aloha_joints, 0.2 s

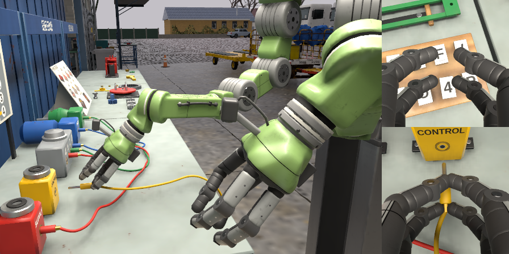R joints -28 8 52 39 -3 -72 144, 689 34 69, 69 -1 -73, -2 -100 0, 0, tips 18 0 146, 18 8 148, -18 9 146, -18 -9 146. L joints 51 -15 85 49 78 -122 78, 495 479 199, 62 -16 -77, -25 -97 0, 16, tips 18 16 147, 18 -16 147, -18 -16 147, -18 16 146. Torso joints 737. Base. Camera 596 829 427, -20 -94 -28, -98 21 -1
[0.897, -0.263, 1.481, 0.861, 1.364, -2.121, 1.365, 0.13, 0.018, 0.016, 0.147, 0.018, -0.016, 0.147, -0.018, -0.016, 0.147, -0.018, 0.016, 0.146, -0.494, 0.136, 0.903, 0.684, -0.047, -1.254, 2.511, 0.00, 0.018, 0.000, 0.146, 0.018, 0.008, 0.148, -0.018, 0.009, 0.146, -0.018, -0.009, 0.146, 0.737, 0.000, 0.000, 0.000]

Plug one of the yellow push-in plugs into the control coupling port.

[0.899, -0.267, 1.484, 0.863, 1.367, -2.124, 1.366, 0.13, 0.018, 0.016, 0.147, 0.018, -0.016, 0.147, -0.018, -0.016, 0.146, -0.018, 0.016, 0.146, -0.487, 0.167, 0.874, 0.664, -0.060, -1.222, 2.503, 0.00, 0.018, 0.040, 0.108, 0.018, -0.048, 0.086, -0.018, -0.044, 0.091, -0.018, 0.043, 0.092, 0.737, 0.000, 0.000, 0.000]
